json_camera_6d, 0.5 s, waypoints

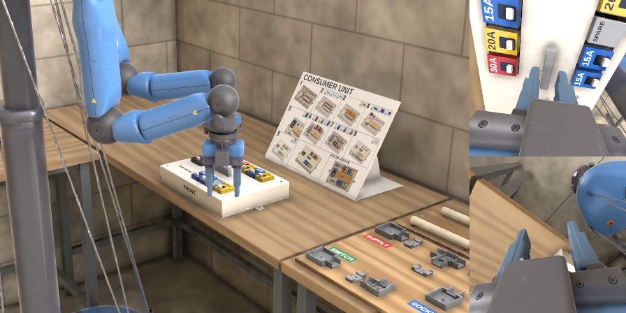R -27 81 1804, 0 94 35, -100 -3 7, 54. L -34 1 2136, 0 94 35, -81 20 -55, 24. Base. Camera 850, 0 -94 -35
{"right": {"position": [-0.027, 0.081, 1.804], "rotation": [-0.074, 0.350, -0.934, -0.997, -0.025, 0.070], "gripper": 0.054}, "left": {"position": [-0.034, 0.001, 2.136], "rotation": [0.588, 0.284, -0.757, -0.809, 0.203, -0.552], "gripper": 0.024}, "base": [0.000, 0.000, 0.000]}

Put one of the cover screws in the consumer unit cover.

{"right": {"position": [-0.027, 0.081, 1.804], "rotation": [-0.074, 0.350, -0.934, -0.997, -0.025, 0.070], "gripper": 0.054}, "left": {"position": [-0.034, 0.001, 2.136], "rotation": [0.588, 0.287, -0.756, -0.809, 0.206, -0.551], "gripper": 0.024}, "base": [0.005, -0.036, -0.136]}
